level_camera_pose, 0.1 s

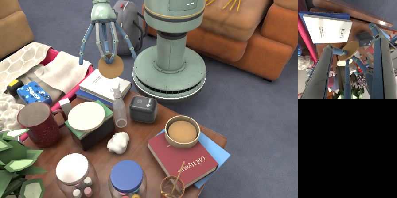R -150 555 704, 9 83 -55, 24 -55 -80, 2, tips 0 -8 190, 103 -33 190, 4 5 193, -4 6 193, -102 -33 189. Camera 734, 0 74 67, 100 0 0
R463639426509583445524445420002t500500500i500500500m500500500r500500500l500500500

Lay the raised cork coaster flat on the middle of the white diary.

R456645426511579440516439422000t500507497m491488494r509488494l499500500
